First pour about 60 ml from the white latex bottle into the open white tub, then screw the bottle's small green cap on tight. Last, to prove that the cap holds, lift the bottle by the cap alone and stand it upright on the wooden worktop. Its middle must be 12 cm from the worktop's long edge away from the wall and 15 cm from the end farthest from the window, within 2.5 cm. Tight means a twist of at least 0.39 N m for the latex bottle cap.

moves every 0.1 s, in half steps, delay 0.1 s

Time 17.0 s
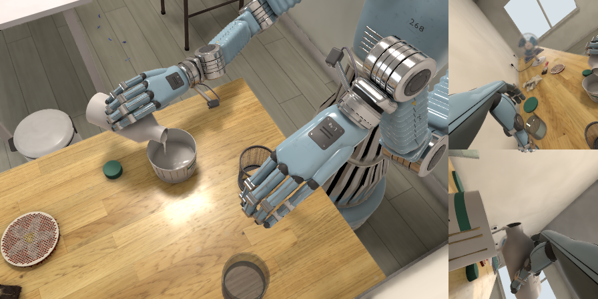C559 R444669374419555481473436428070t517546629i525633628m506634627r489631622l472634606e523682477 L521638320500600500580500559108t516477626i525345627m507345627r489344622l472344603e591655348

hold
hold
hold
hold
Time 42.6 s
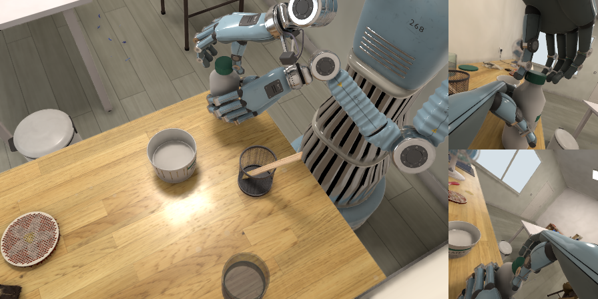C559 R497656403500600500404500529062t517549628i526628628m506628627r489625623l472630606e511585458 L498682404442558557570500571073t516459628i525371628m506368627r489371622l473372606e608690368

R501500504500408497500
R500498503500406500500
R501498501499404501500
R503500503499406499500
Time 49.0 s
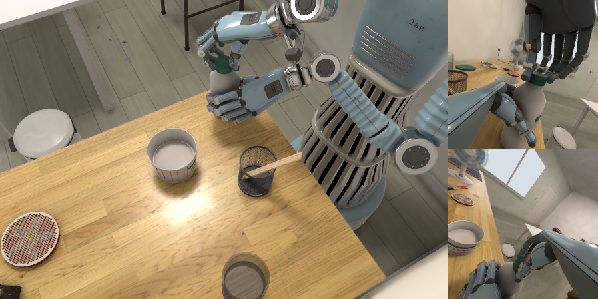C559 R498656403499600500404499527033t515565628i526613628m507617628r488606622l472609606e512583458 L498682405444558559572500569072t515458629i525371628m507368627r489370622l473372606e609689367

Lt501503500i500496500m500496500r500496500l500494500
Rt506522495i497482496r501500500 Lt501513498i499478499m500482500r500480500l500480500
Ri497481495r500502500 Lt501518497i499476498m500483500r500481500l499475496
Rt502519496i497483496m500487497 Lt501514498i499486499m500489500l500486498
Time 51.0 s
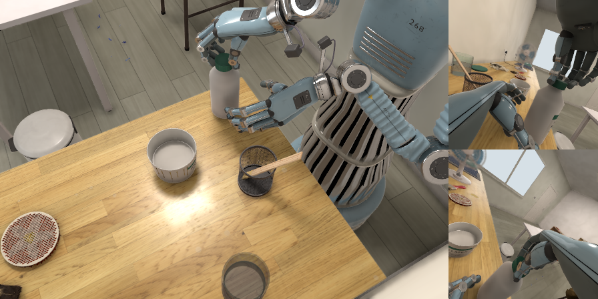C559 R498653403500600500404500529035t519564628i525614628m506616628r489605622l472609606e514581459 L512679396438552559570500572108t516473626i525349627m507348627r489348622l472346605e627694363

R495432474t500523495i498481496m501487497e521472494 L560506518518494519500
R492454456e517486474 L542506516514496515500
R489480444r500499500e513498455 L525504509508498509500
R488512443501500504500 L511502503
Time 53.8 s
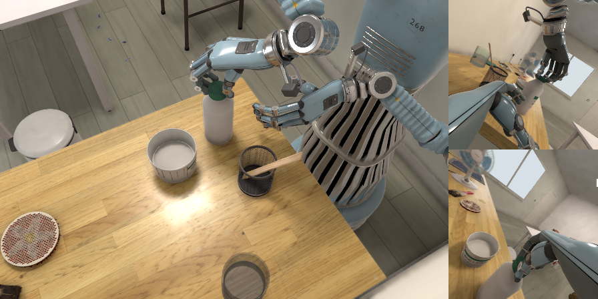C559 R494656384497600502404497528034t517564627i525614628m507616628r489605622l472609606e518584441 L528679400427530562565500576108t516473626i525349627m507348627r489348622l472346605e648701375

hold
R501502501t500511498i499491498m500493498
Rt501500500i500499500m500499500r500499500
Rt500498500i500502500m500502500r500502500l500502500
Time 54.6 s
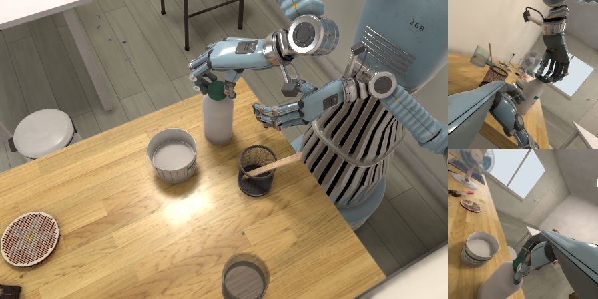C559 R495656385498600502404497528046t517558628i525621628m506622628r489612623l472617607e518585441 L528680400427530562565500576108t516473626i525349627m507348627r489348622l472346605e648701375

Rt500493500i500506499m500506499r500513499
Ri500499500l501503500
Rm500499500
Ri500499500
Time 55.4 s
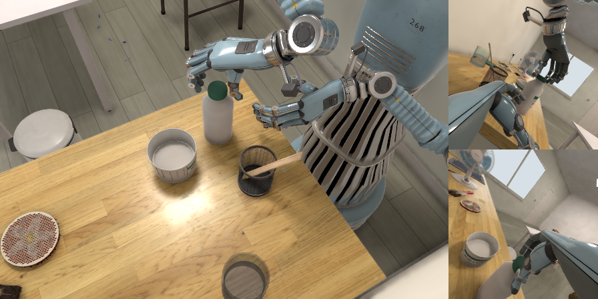C559 R494656384497600502404497528072t517545628i525633627m507634628r489634622l473637607e518584441 L528680401427530562565500576108t516473626i525349627m507348627r489348622l472346605e648701375

R500444500
R500432500
R500430500
R500440500
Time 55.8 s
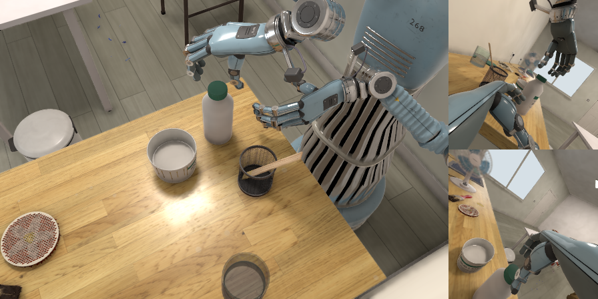C559 R494645385498600502404497528072t517545628i525633627m507633628r489634622l473637607e520579444 L528679401427530562565500576108t516473626i525349627m507348627r489348622l472346605e648701375

R501460501
R500478500
R500492500
hold
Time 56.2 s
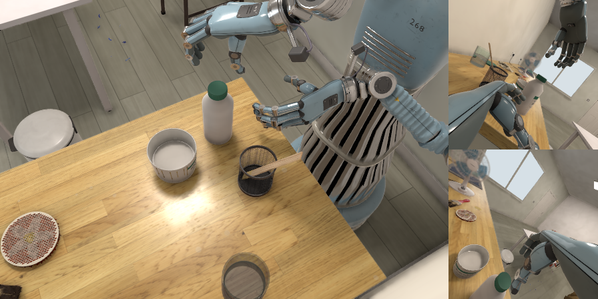C559 R494635385498600502404497528072t517545628i525633627m507633628r489634622l473637607e522576446 L528679401427530562565500576108t516473626i525349627m507348627r489348622l472346605e648701375

hold
hold
hold
hold
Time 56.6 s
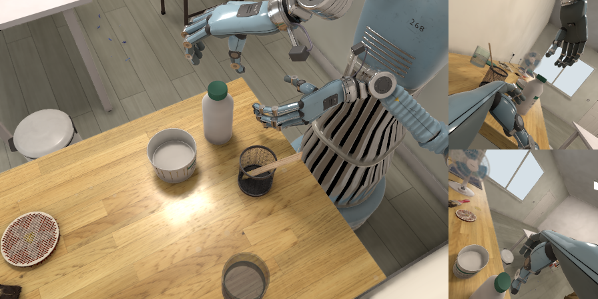C559 R494635385497600502404497528072t517545628i525633627m507633628r489634622l473637607e522575446 L528680401427530562565500576108t516473626i525349627m507348627r489348622l472346605e648701375

hold
hold
hold
hold
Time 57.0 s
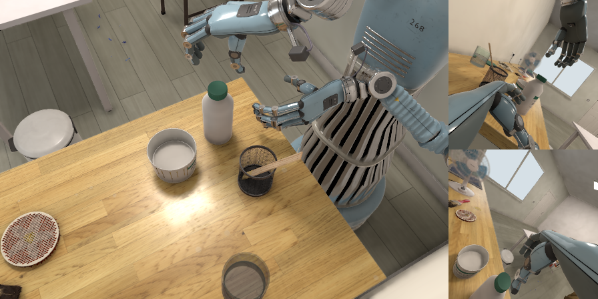C559 R494635385497600502404497528072t517545628i525633627m507633628r489634622l473637607e522575446 L528679401427530562565500576108t516473626i525349627m507348627r489348622l472346605e648701375

hold
hold
hold
hold
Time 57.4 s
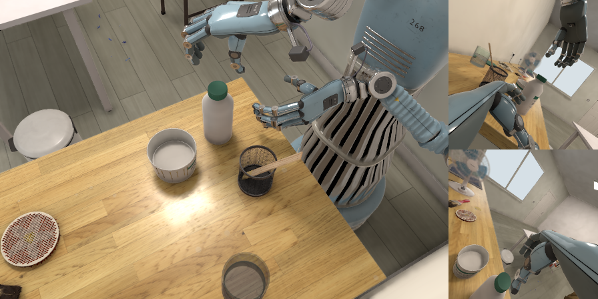C559 R494635385497600502404497528072t517545628i525633627m507633628r489634622l473637607e522575446 L528679401427530562565500576108t516473626i525349627m507348627r489348622l472346605e648701375

hold
hold
hold
hold
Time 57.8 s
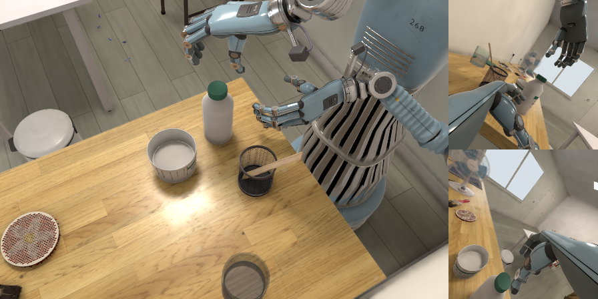C559 R494635385497600502404497528072t517545628i525633627m507633628r489634622l473637607e522575446 L528680401427530562565500576108t516473626i525349627m507348627r489348622l472346605e648701375

done
